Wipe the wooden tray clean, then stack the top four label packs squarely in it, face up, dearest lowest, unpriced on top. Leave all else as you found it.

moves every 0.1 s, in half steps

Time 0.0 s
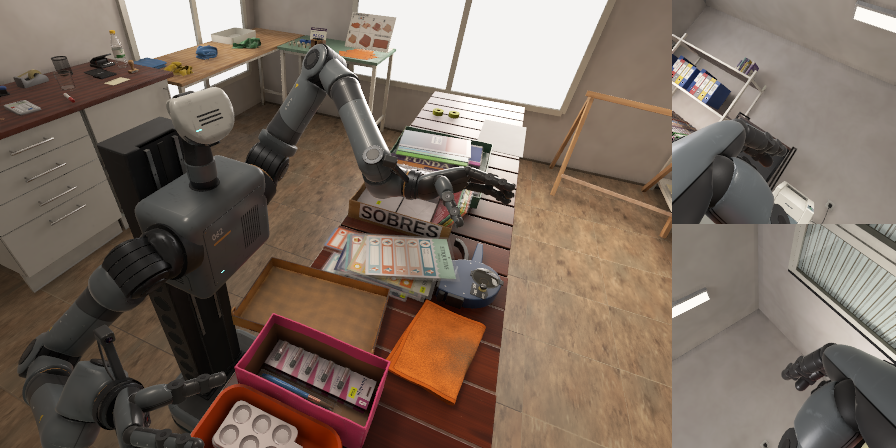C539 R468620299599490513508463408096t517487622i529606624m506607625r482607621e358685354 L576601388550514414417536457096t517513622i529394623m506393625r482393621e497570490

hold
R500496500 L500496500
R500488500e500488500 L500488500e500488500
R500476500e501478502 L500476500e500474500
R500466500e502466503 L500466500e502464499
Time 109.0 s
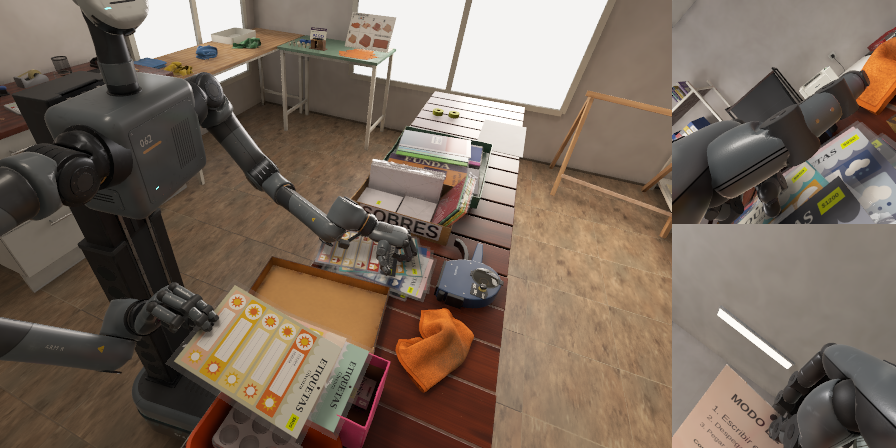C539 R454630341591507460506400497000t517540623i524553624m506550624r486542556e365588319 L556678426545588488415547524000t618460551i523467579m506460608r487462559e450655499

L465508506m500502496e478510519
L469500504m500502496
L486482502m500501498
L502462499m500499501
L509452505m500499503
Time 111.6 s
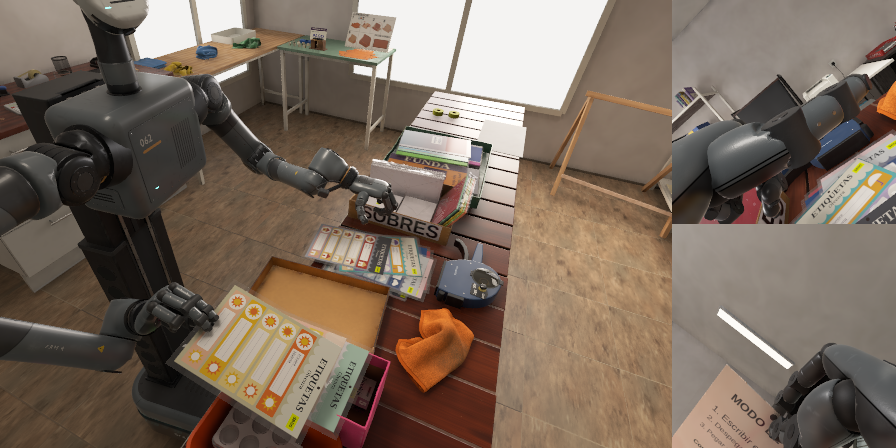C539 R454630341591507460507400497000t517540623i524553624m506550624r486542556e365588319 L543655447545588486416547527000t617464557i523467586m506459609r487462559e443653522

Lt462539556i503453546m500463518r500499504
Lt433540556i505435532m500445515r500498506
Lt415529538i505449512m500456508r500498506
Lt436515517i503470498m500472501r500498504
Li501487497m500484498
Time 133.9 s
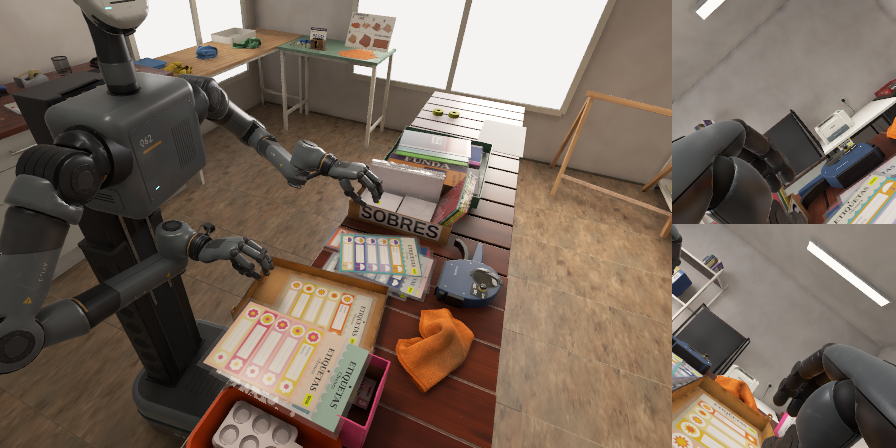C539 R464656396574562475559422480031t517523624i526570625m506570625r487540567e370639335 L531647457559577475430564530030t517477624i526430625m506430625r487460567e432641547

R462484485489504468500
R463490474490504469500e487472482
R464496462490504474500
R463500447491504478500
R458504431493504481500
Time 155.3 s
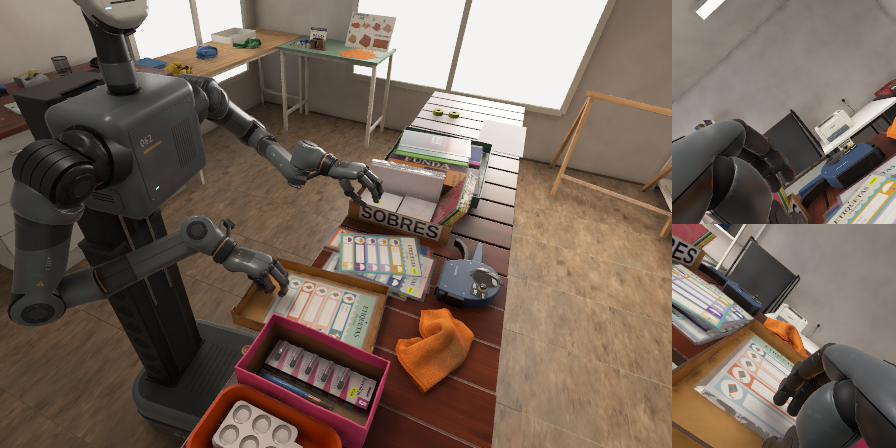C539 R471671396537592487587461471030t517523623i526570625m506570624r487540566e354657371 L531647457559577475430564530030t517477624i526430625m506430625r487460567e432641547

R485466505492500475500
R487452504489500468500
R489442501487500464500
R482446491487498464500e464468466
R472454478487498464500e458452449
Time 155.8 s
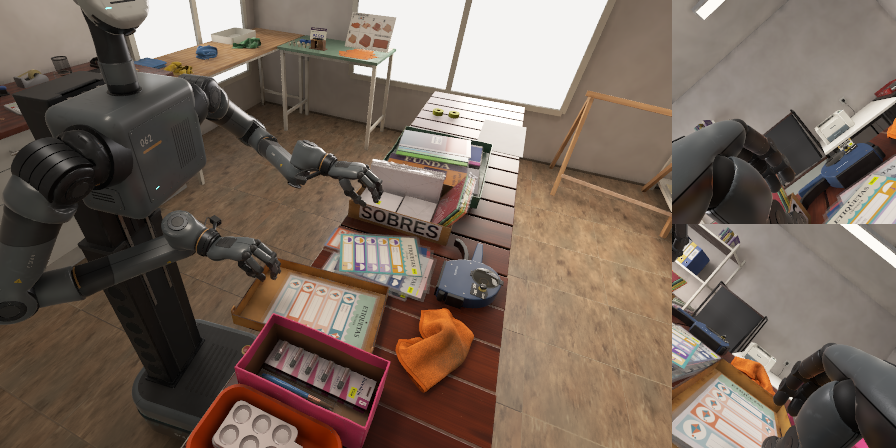C539 R468657395563575479571434477030t517523623i526570625m506570624r487540566e345652367 L531647457559577475430564530030t517477624i526430625m506430625r487460567e432641547

R462460467489498463500e454438438
R455468457489498463500e458426427
R444478445488498466500e464406415
R438488432488500466500e473392411
R435492425489500468500e488386415
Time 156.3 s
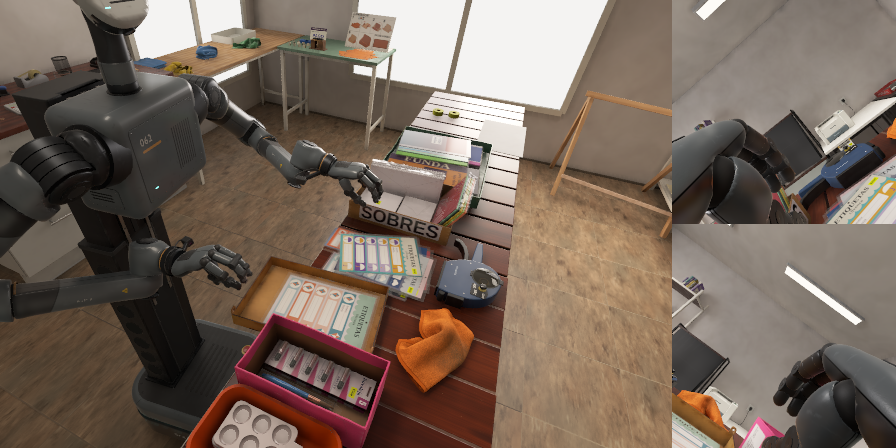C539 R454650381583549473546413485030t517523623i526570625m506570624r487540566e334630347 L531647457559577475430564530030t517477624i526430625m506430625r487460567e432641547

R438494428490500469500e504400429
R461494457493500481500
R488498484
R499498498499502498500
hold
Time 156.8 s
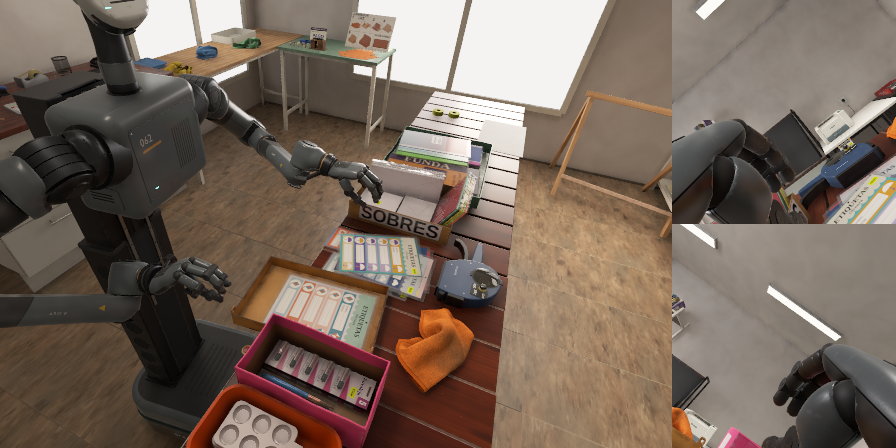C539 R448648374588538472536408489030t517523623i526570625m506570624r487540566e335616338 L531647457559577475430564530030t517477624i526430625m506430625r487460567e432641547

R500500500
hold
hold
hold
R500500500
hold
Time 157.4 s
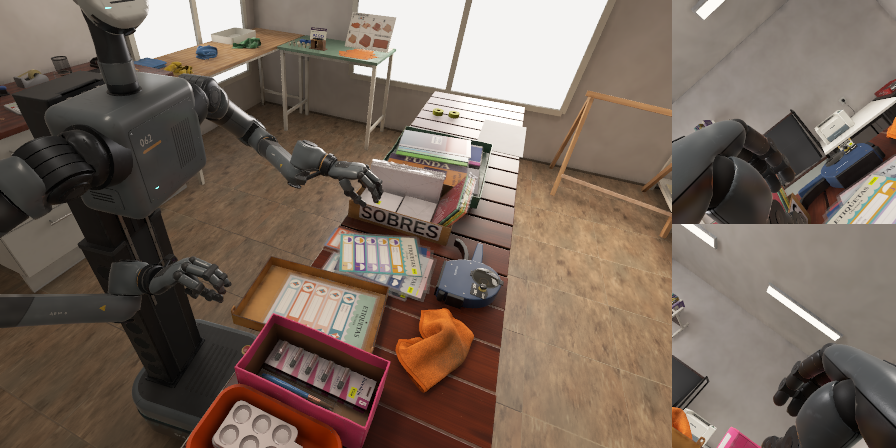C539 R448649374588538472536408489030t517523623i526570625m506570624r487540566e335616338 L531647457559577475430564530030t517477624i526430625m506430625r487460567e432641547

hold
hold
hold
hold
hold
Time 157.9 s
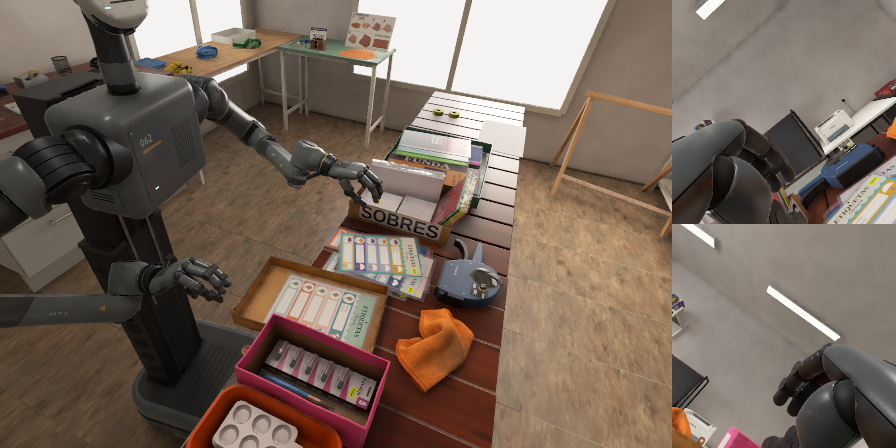C539 R448649373588538472536408489030t517523623i526570625m506570624r487540566e335616338 L531647457559577475430564530030t517477624i526430625m506430625r487460567e432641547

hold
hold
hold
hold
hold
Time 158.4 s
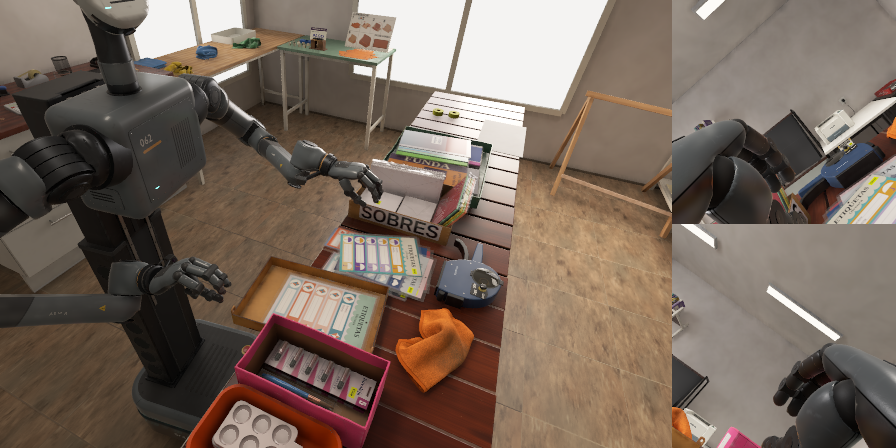C539 R448649373588538472536408489030t517523623i526570625m506570624r487540566e335616338 L531647457559577475430564530030t517477624i526430625m506430625r487460567e432641547

done
